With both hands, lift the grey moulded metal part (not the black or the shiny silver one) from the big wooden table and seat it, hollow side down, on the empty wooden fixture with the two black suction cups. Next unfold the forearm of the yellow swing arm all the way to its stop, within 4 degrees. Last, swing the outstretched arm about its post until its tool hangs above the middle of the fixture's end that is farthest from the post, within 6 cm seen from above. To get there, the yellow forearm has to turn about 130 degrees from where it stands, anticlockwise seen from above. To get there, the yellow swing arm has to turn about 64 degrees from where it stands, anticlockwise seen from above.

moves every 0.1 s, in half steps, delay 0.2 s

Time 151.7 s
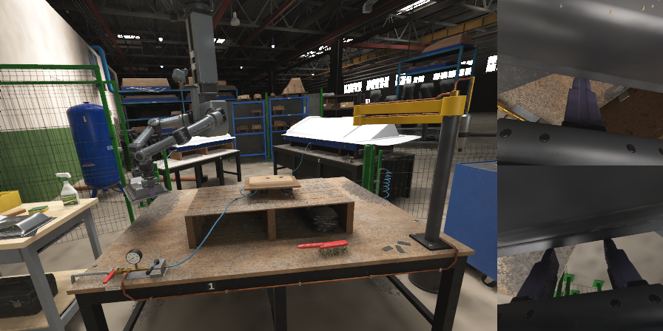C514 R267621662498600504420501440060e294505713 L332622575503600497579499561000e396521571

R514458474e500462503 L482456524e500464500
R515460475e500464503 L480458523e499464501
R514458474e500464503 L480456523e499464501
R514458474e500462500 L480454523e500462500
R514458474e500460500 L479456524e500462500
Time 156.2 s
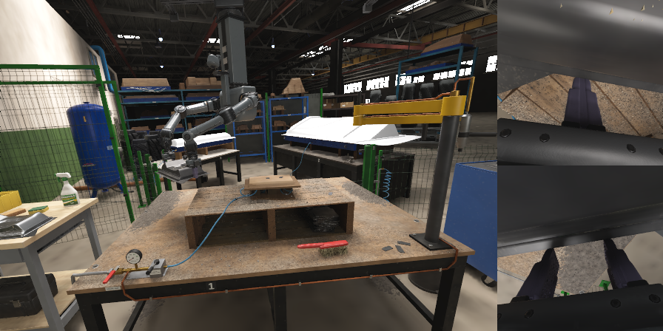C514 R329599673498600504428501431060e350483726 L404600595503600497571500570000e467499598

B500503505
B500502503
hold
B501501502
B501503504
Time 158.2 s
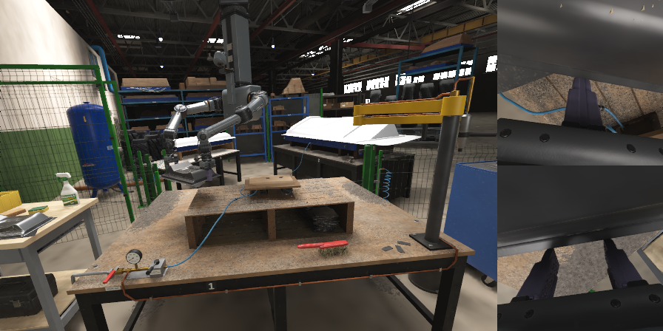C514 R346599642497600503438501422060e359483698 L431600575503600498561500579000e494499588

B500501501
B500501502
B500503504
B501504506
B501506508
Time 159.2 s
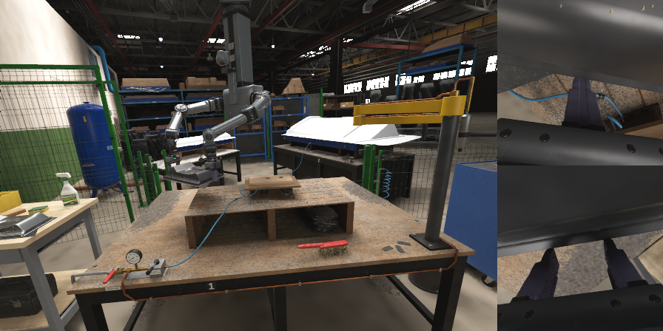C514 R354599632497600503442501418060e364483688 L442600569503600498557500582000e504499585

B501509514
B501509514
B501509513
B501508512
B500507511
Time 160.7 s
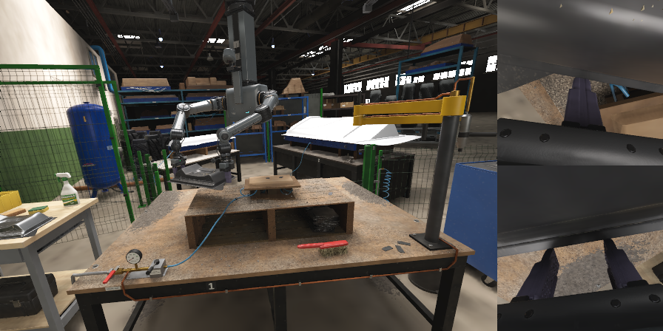C514 R371599610497600503451501413060e375483667 L465600558504600498547500588000e525499580

B501508512
B501506509
B500503505
hold
hold
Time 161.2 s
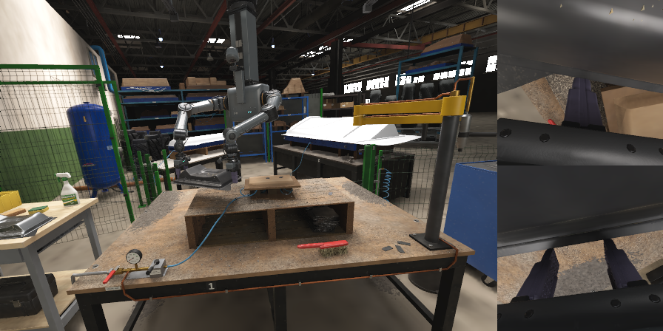C514 R377599603497600503455501411060e379483660 L474600554504600499544500590000e533499579

hold
hold
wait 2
B498501502
B497503505
B496504507
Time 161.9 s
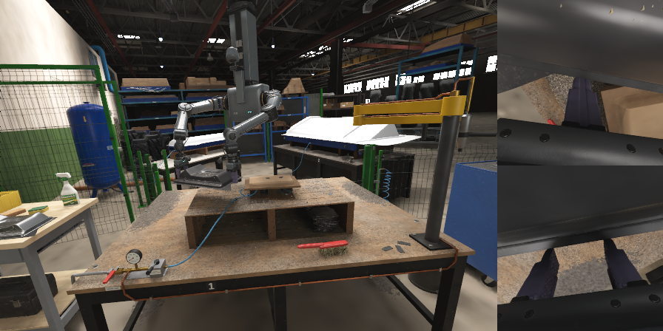C514 R377599604496600503455501411060e379483660 L474600555504600499544500590000e533499580

B495504508
B494505509
B494506510
B493506511
B492506511
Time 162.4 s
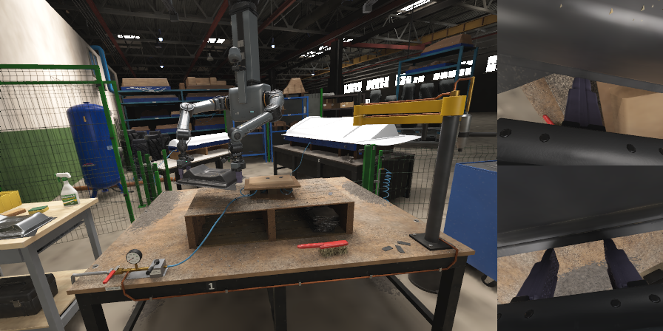C514 R384599601496600502458501409060e384483658 L483600555504600499541500591000e540499582

B492506511
B493507511
B494506511
B494506510
B494505509
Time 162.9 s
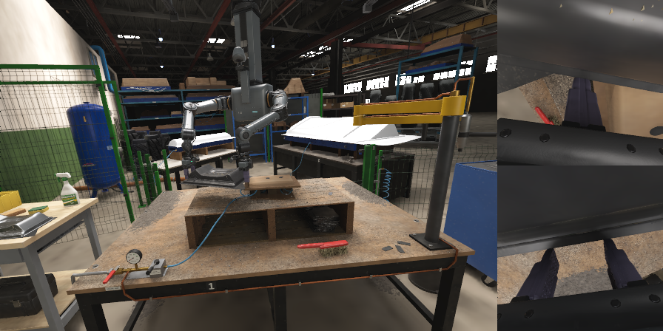C514 R394599598496600502462501408060e391483655 L494600556504600499537500593000e550499586

B495504507
B496503506
B497502504
hold
B500501501
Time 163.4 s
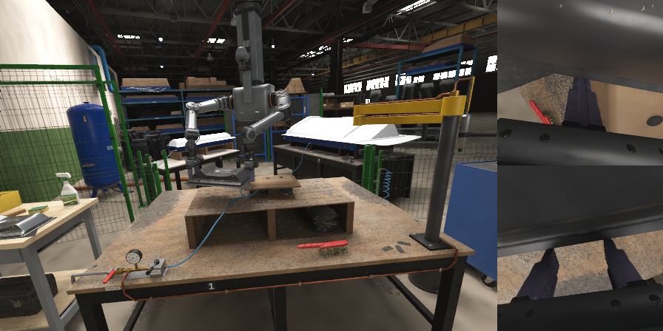C514 R399599596496600502464501407060e395483653 L501600558504600499534500594000e556499588

B499501502
B498502504
B496503506
B495504507
B494505508
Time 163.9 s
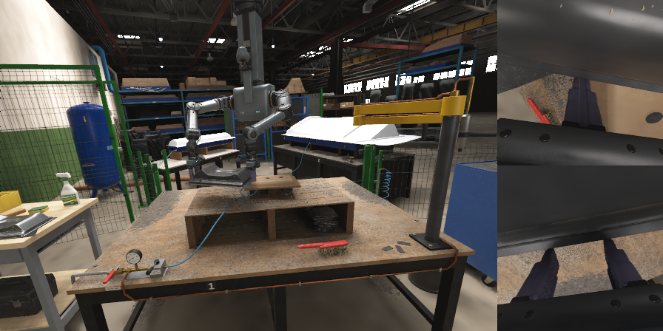C514 R402599596496600502465501406060e397483652 L503600558504600499533500594000e559499589

B494506510
B493506511
B493506511
B493506511
B493507512
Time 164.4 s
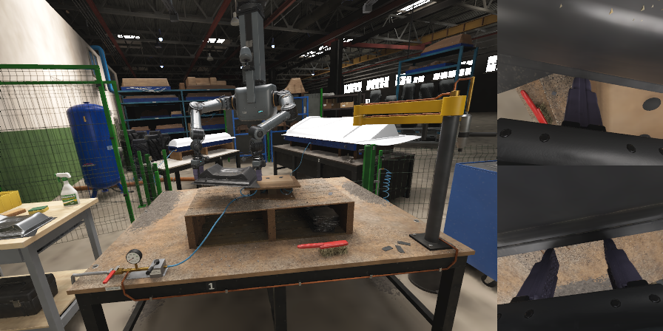C514 R410599594496600502469501405060e403483650 L513600560504600499530500596000e567499593

B493507511
B493506510
B494505509
B495504508
B496503506
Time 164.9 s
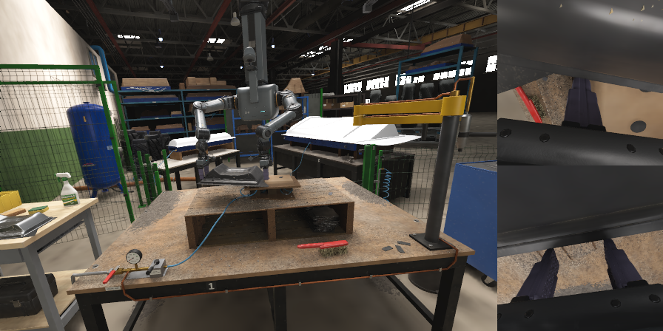C514 R419599592496600502473501404060e410483648 L524600563504600499526500597000e576499598

B497502505
B498502503
hold
B499501501
B498501503
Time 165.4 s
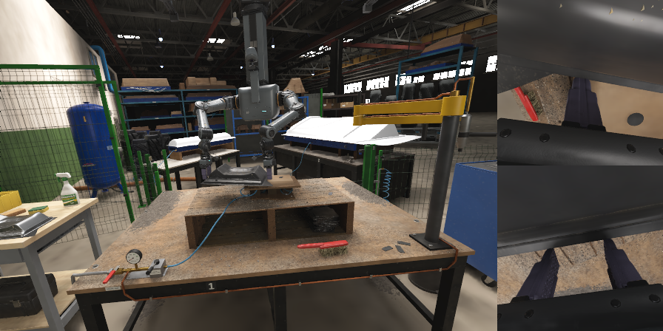C514 R423599591496600502475501403060e413483647 L528600564504600499524500597000e580499600

B497502505
B496504507
B495505508
B493506510
B493506511
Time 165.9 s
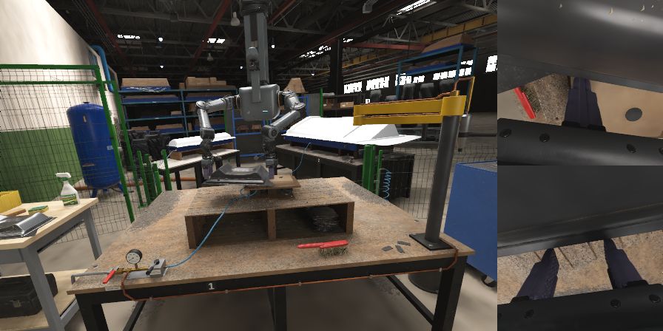C514 R427599590496600502477501403060e416483646 L533600565504600499522500598000e584499602

B493506511
B493506511
B492506511
B493506511
B493506511
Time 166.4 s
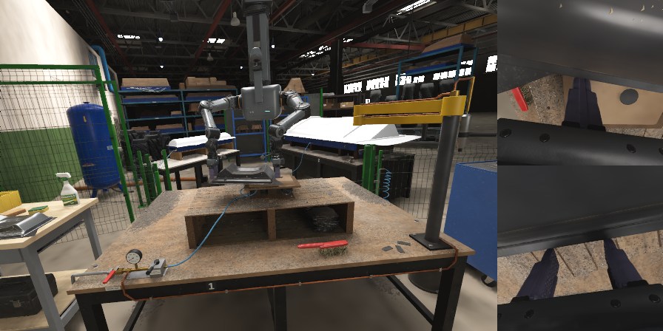C514 R437599589496600502481501402060e423483645 L543600568504600500518500598000e593499608

B494506510
B495505508
B496504506
B497503505
B498502504
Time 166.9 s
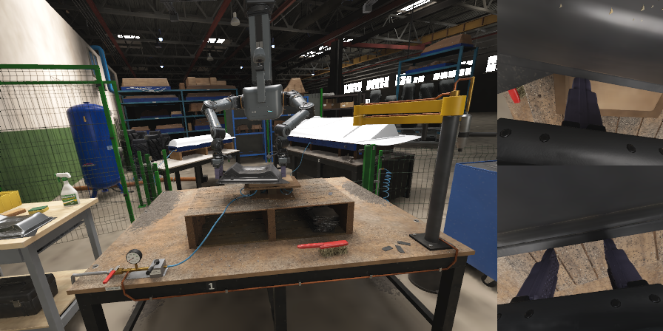C514 R445599589496600501484501401060e429483643 L552600571504600500514500599000e600499613

hold
B499500501
B498501502
B497502504
B496504506
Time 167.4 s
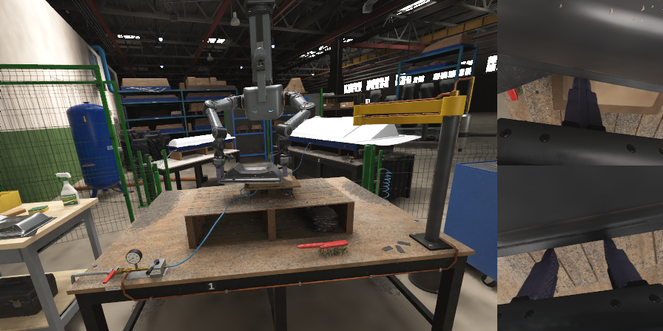C514 R446599589496600501485501401060e431483643 L554600572504600500513500599000e602499614

B495505508
B494505509
B493506510
B493506511
B493506512
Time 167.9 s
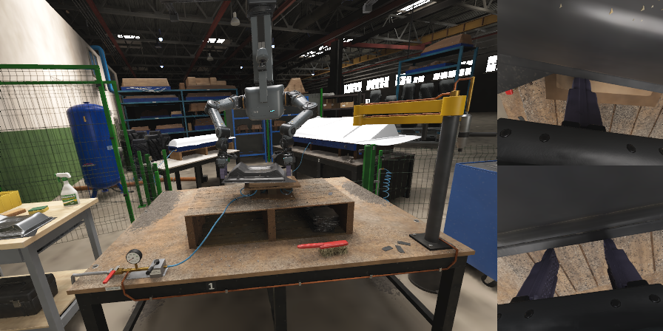C514 R453599588496600501488501401060e436483642 L561600576504600500510500599000e608499619

B492506512
B492507511
B493506511
B494505510
B495505508
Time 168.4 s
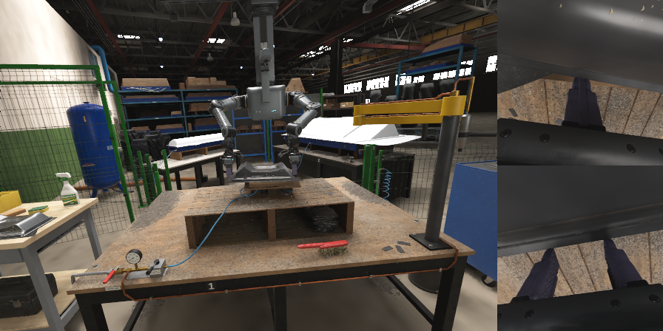C514 R464599588496600501493501400060e444483642 L572600581504600500506500600000e616499626

B496504507
B496503506
B497502504
hold
B499501501
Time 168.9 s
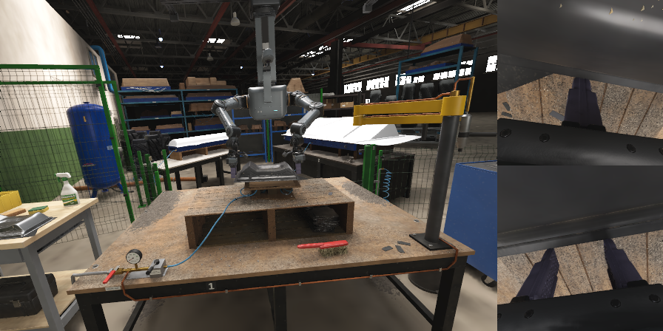C514 R469599589496600501495501400060e448483641 L578600584504600500503500600000e621499630

B498503504
B496504508
B494505509
B494505508
B496503506
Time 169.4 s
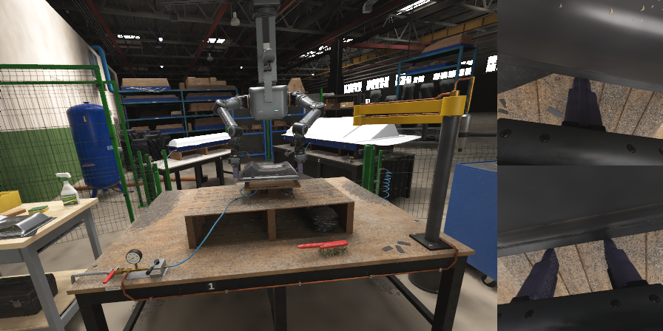C514 R474599589496600501497501400060e451483641 L582600586504600500501500600000e625499633

hold
hold
hold
hold
hold
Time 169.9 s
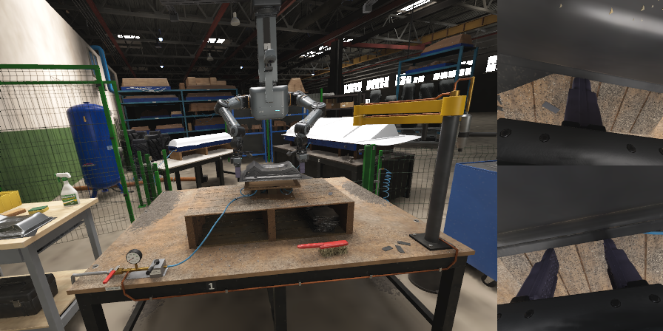C514 R476599589496600501498501400060e453483641 L584600587504600500500500600000e626499635

R529500495 L470498499
R529514495e498518502 L470512499e498520500
R529532495e498536502 L469530501e498536500
R529544497e500546500 L469542503e498544500
R529546495e502548500 L468544498e496546501
R529540495e500544500 L470538499e496544501
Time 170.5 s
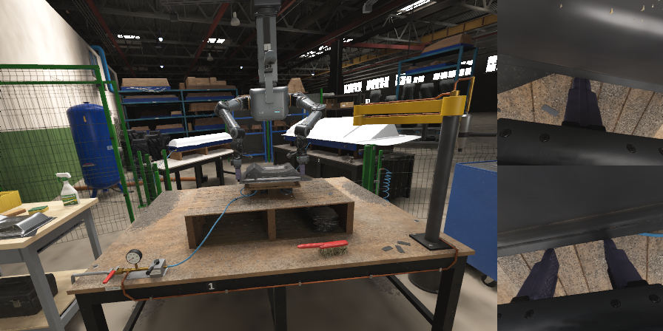C514 R476605589496600501498501400060e453490641 L584606587504600500500500600000e626505635

R529530495e498534502 L470528499e500536500
R529524495e494530501 L470522499e502532498
R529512495e492520501 L470510499e504524499
L469500501
hold
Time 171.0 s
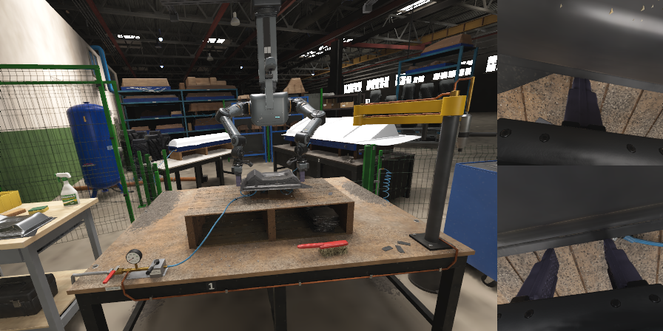C514 R476615589496600501498501400060e453500641 L584616587504600500500500600000e626515635

hold
hold
R517496497 L482500501
R505494497 L494498499499502508540
R490486498 L508490499499502506540
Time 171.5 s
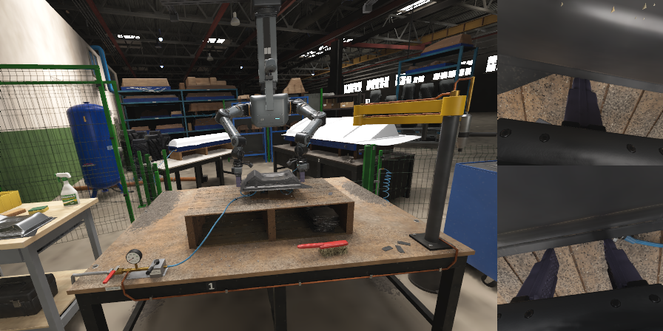C514 R476615589497600501498501400060e452500641 L584616587503600500501500600000e627515635

R476474500 L523476498499500506540
R471454501499504496500 L529454499499496504540
R479436502497510495500 L524436500497490506540
R488432500491524492500 L512432500490474510540
R495438503486538485500 L508438499485458516537
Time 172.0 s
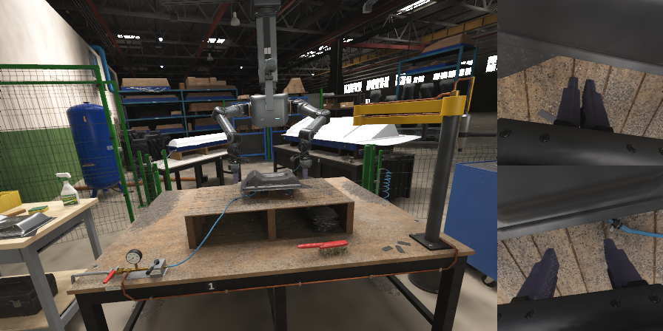C514 R471605589501600499495499400060e444493645 L589606587498600498498502600023e638510637

R499444508485546483500 L508444501483452517500
R501448506485546483500 L506450501482450519500
R503452505484546485500 L506454503482450519500
R503454509484546485500 L507456505481452517500
R504458511485546483500 L509458506481452517500
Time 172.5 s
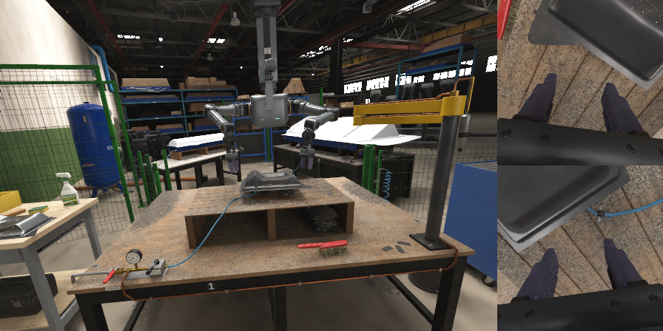C514 R471589590511598481454488412060e426488658 L591590587487597478453514587060e656508646

R505462515485546483500 L511462508482450519500
R507464518485546483500 L512466510480450519500
R506466521485544483500 L514470515481452517500
R505470527484544485500 L515472517480452519500
R508472532484546485500e477496536 L520476522482452519500
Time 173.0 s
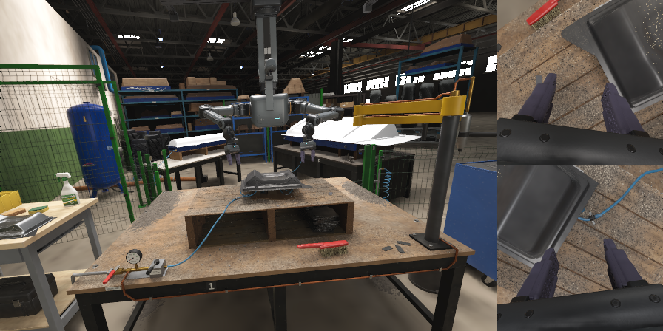C514 R472578595514591461419488442060e414488671 L594580590488588454416516553060e668508656

R512480545485546483500e477498536 L527484529483452517500
R513486553485544483500e481508537 L530492536481452517500
R513498561488540488500e485516528 L533504545483458515500e524506535
R515506564490532490500e490518521 L534512547488466512500
R515510553491522492500e494510513 L530514538490476508500
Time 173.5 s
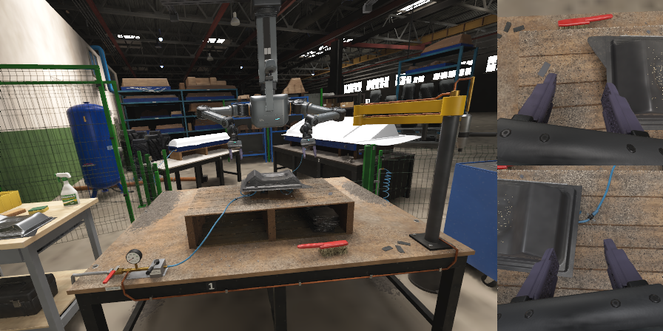C514 R475573608506583444402496483060e408490681 L602576599499577436401505508060e675510666

R509514540495514495500 L521518530495484505500
R504508521 L512508514
hold
R500500500 L500500500
hold
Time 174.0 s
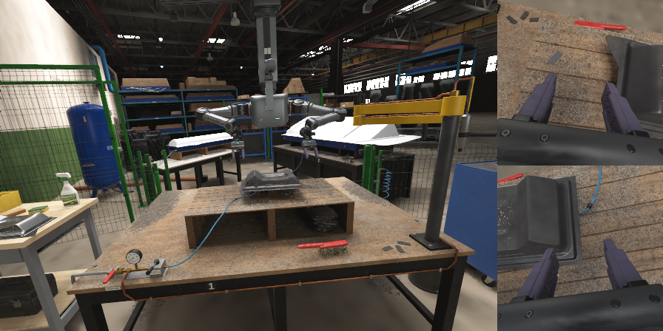C514 R477575617503580440400500495060e407492684 L607579606504574433400501495060e679510672

E502498
E516481
E542452
E571419
E592395
E597389
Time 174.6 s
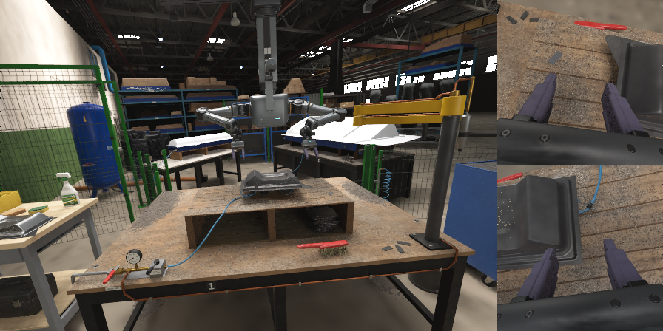C514 R477575617503580440400499494060e407492684 L607579606504574433400501495060e679510672

E585403
E557434
hold
hold
hold
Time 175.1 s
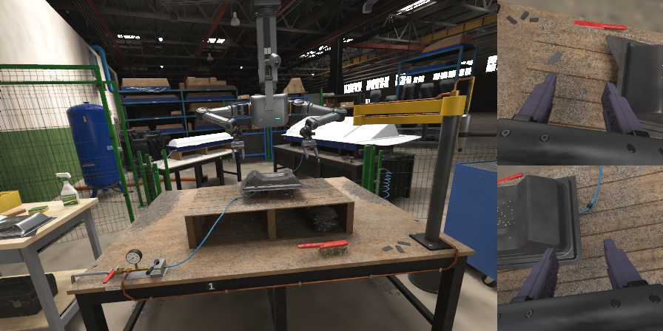C514 R477575617503580440400499494060e407492684 L607579606504574433400501495060e679510672

hold
hold
hold
L517504508499500501512
L538506518497500500500
L556508530494502500500
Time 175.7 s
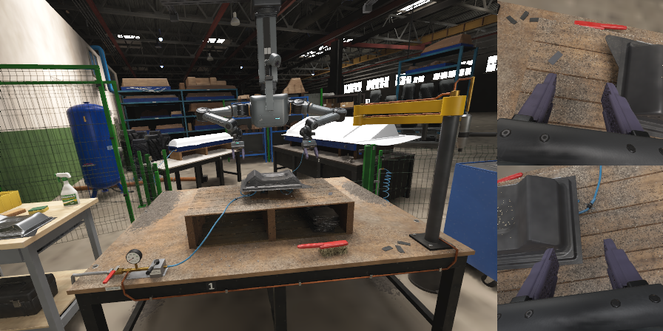C514 R477575617503580440400499494060e407492684 L608579606504574433400501495060e680510674

L565508536493502502500
L575506542493502502500
L580504546492504500500
L584502551489504500500
L586502555486502501500
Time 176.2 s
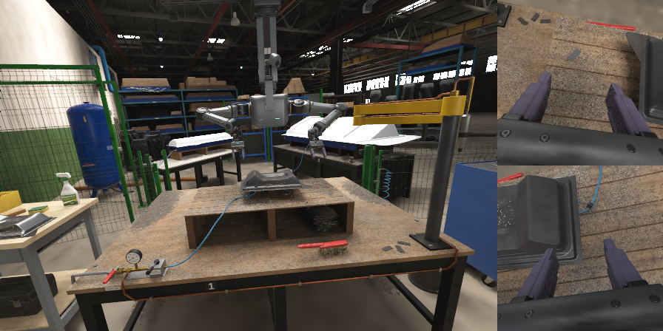C514 R477575617503580440400499494060e407492684 L627582617502570429400500497072e691498699

L584498556486502501500
L583496555486504501500
L583494555484504499500
L583492558483504501500e495456544
L581490556485504502500
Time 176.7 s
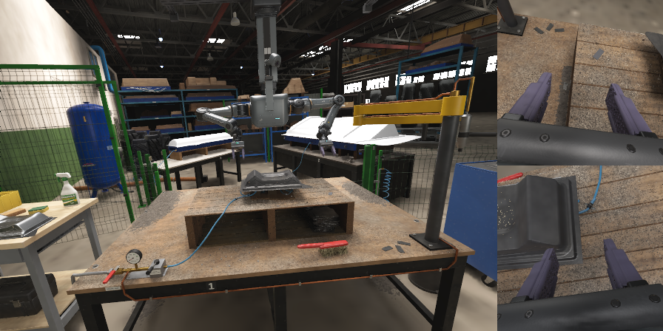C514 R478575617503580440400499494060e407492684 L650581633500561420400500500072e692482717

L583488555485502502500
L581486553483502501500
L584482551483504501500
L585478546486504501500
L588474541486504501500
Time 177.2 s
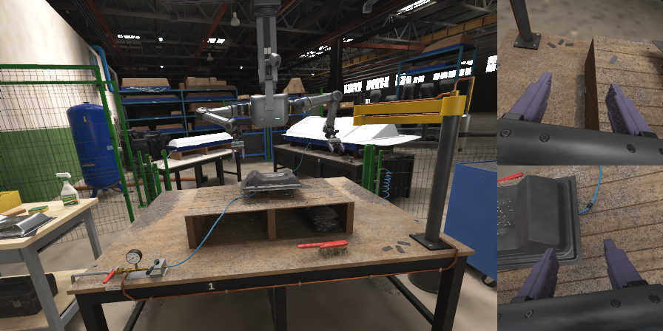C514 R477575617503580440400499494060e407492684 L673577648496548412400499504072e690473725

L589470533486504501500e496496516
L592466528486502501500e498500514
L593462518486502501500e499504513
L591460508489502500500
L592458498492500500500
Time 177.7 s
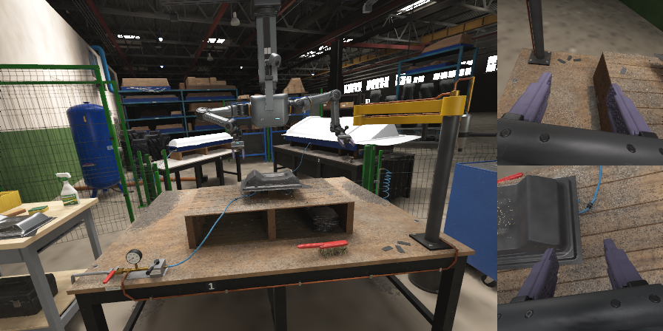C514 R477575617503580440400499494060e407492684 L698568657493536407400499507072e689471729

L592458489493500499500
L579460483
L564466481
L550474481
L535482486
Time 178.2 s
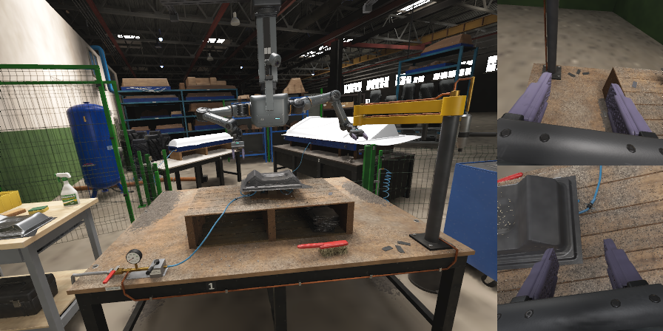C514 R477575617503580440400499494060e407492684 L721557655492531405400500508072e689472730

L517490491
L506498497
hold
L500500500499500501500
hold
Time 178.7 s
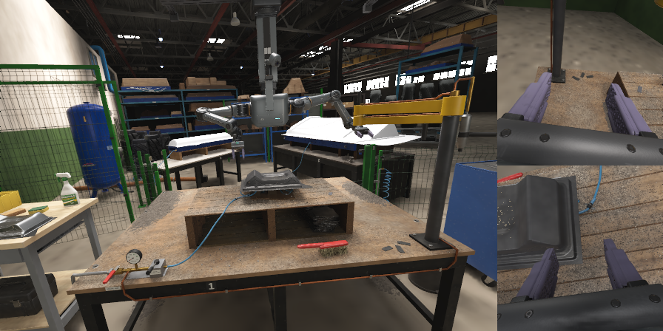C514 R477575617503580440400499494060e407492684 L726554653492531405400500508072e690472730

hold
hold
B499504499
B496513496
B493523494
B491532492
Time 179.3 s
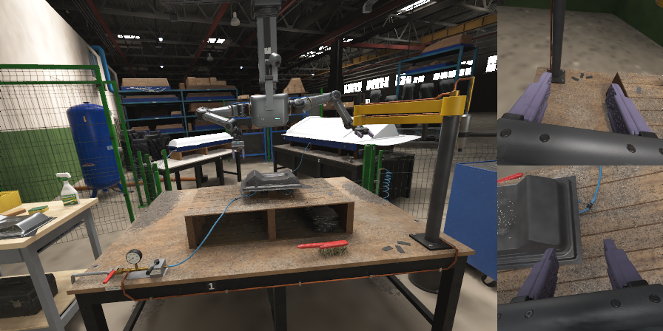C514 R479575618502580440400499495060e410492685 L728555652492530405400499509072e692472730

L501500501 B489540489
B487547487
B485553485
B483558484
B482561483
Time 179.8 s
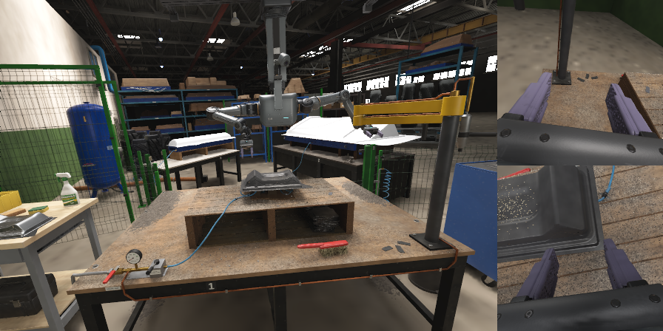C514 R498575626500580440400499499060e432492696 L748555650487530406401499513072e716473728

B482563483
B483563483
B483562483
B483559484
B484555485
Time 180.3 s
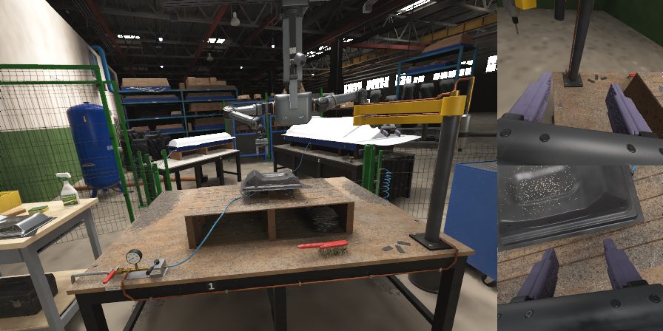C514 R527575637496580440400500506060e465492712 L778554644481530407402499520072e751473725

B486550486
B488543488
B490536490
B492527492
B495518495
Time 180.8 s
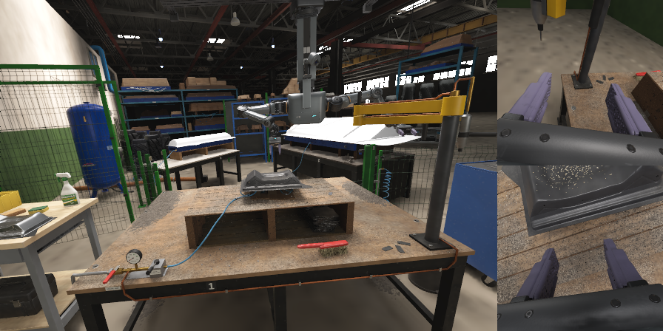C514 R550575644493580440401499511060e492492722 L801554638476530408403499525072e778473720

B498508498
hold
hold
hold
hold
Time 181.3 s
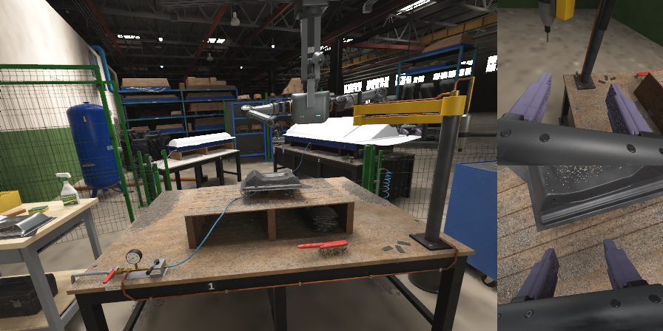C514 R553575646492580441401499512060e496492723 L804555637475530408403499526072e782473719

hold
L495496485500502500492
L488490466500504500500
L481486448497508501500
L474484433497514501500
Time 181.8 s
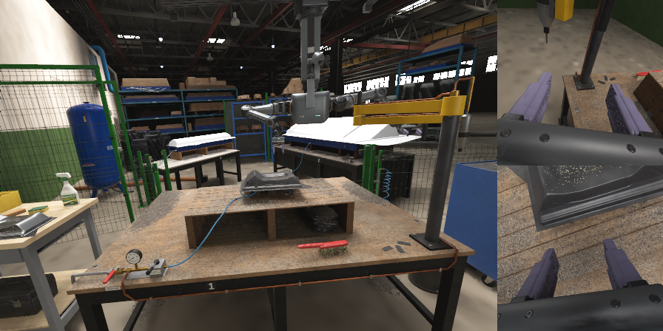C514 R554575646492580441401499512060e496492724 L803553633474530408404500527072e782472719

L468482420497518501500
L464480415496522502500
L458482414496524502500
L456486417494524501500
L459490426494518501500
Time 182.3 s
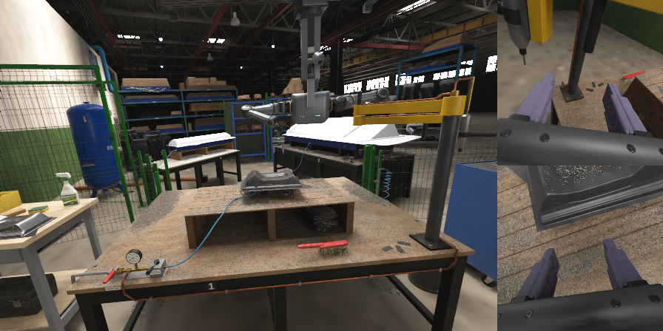C514 R554575646492580441401499512060e496492723 L794549612457527414410499544064e783478710

L465494440497512501500
L474496455500506500500
L480498468
L489500484
hold
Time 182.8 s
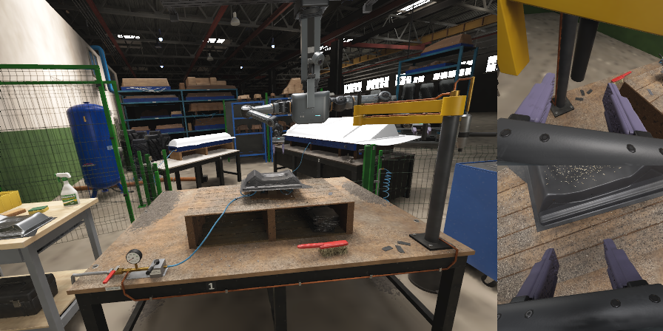C514 R554575645492580441401499512060e496492723 L785547596448524418416500554064e783484703

hold
hold
L489500484
L478500464
L470502447
L467502441
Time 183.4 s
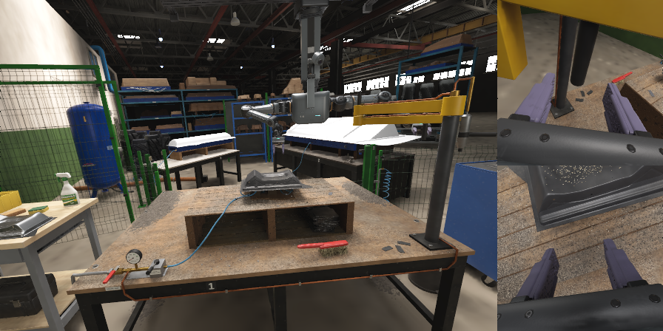C514 R554575646492580441401499512060e496492724 L783547593448524418416500554064e782485702

L468500446
L474498459
L482500472
L489500481
L494500491
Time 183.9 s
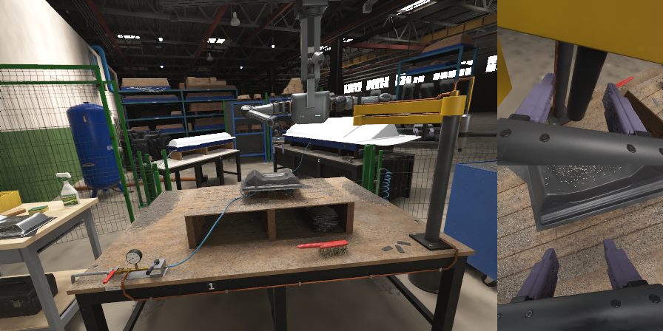C514 R554575645492580441401499512060e496492723 L775547579448524418416500554064e781489697

hold
hold
L500500500498500499460
L500500500500500500460
L500500500500500500460
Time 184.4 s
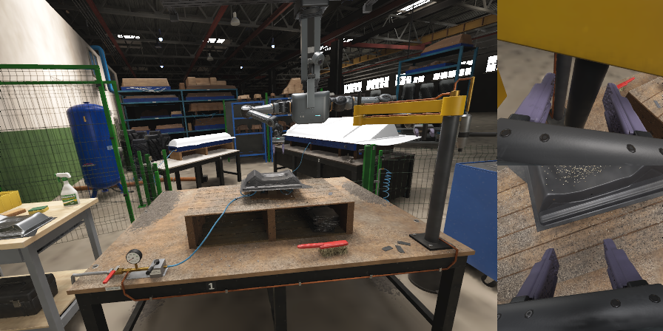C514 R554575646492580441401499512060e496492723 L774547577448524418416500553064e781490696

hold
L500500500500500500460
L500500500500500500463
hold
hold
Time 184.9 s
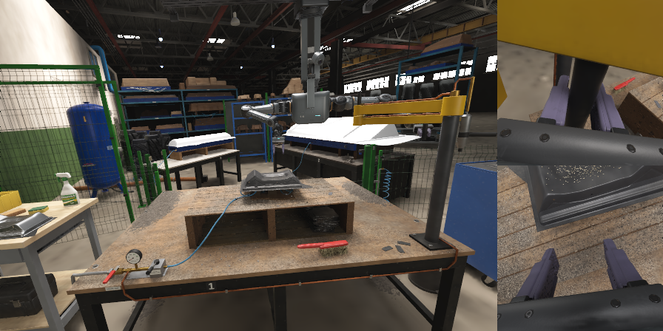C514 R554575646492580441401499512060e496492723 L774547577448524418416500553031e781490696

L502500501
L509500508500496500500
L518500521500492500500
L531500537500486500500
L539500551500482500500
L546502565500478500500
L548502576500476500500e505460551
